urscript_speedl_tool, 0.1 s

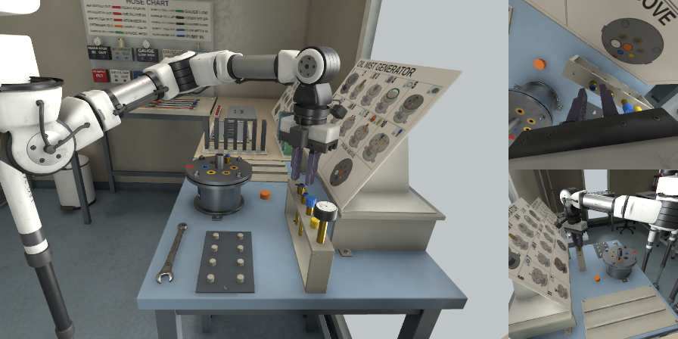R 117 253 555, 0 100 1, 74 0 -67, 24. Camera 1237, 2 40 92, 100 -5 0

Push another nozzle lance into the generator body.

speedl(in_tool([0.004, -0.002, 0.060, 0.00, -0.11, 0.00]), a=5)
rq_move(199)
